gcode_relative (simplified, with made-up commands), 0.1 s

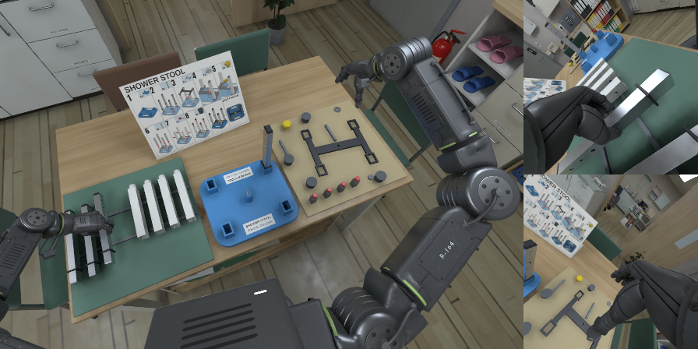R 595 -399 1150, 0 0 -100, 99 16 0, 81, tips 13 -10 103, 18 89 104, 3 90 105, -11 90 102, -24 88 86. L 484 395 820, 3 3 -100, -16 99 2, 15, tips 13 -26 104, 20 -54 105, 5 -53 105, -8 -34 51, -18 -33 47. Base. Camera 130 -31 1683, 45 -13 -88, -24 -97 2

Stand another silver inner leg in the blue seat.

T2 G91 G1 X7.9 Y-18.7 Z10.5 A2.7 B-3.1 C0.2 S0.4
T2 M100 (ring) 0.1 0.1 -1.3
